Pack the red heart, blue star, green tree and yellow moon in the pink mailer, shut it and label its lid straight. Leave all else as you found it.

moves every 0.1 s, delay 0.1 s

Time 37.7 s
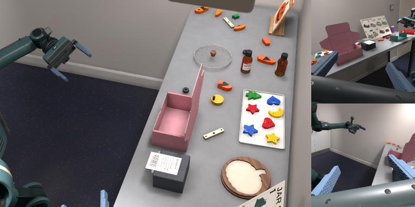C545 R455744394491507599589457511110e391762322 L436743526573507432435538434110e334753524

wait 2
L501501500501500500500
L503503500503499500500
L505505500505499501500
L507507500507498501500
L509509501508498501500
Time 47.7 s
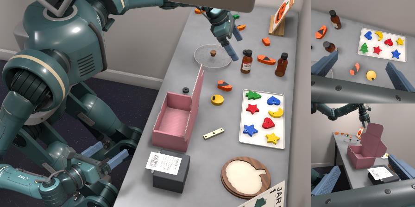C545 R472744438567507574569457442110e375762436 L578735543554583485475500403110e517722610

hold
hold
hold
hold
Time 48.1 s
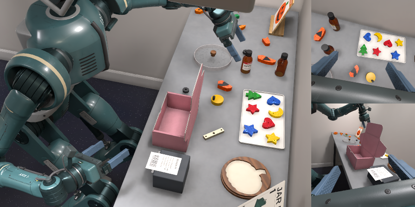C545 R473744439567507573569457441110e376762438 L580735542554583485474500404110e519722610

hold
L502503496500501500478
L505508490500503500500
L510516481500506500500
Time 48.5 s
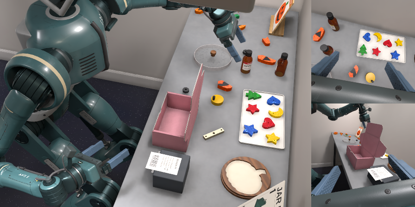C545 R473744439567507573569457441110e376762437 L580735541554583485473500404106e519723610

L515522473500509500500
L519527468500511500500
L520529464500512500500
L520531462500512500500
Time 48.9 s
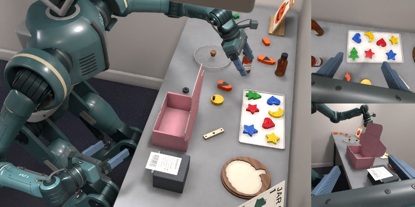C545 R473744439567507573569457441110e376762438 L587746529551583477459500409088e522727602

L520531462500512500500
L521531463500512500500
L521530463500512500500
L519528466500511500500
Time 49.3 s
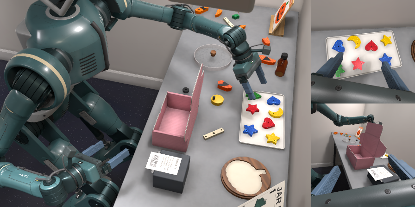C545 R473744439567507573569457441110e376762438 L595759514546584470445500416088e526732589

L516524470500510500500
L511516479500507499500
L507509487500504499500
L504504494500502500500
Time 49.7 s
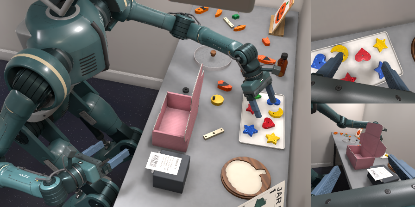C545 R473744439567507573569457441110e376762438 L602770501541584464433500426088e529733576

hold
hold
hold
L502505498500497500471
L505510496500493500500
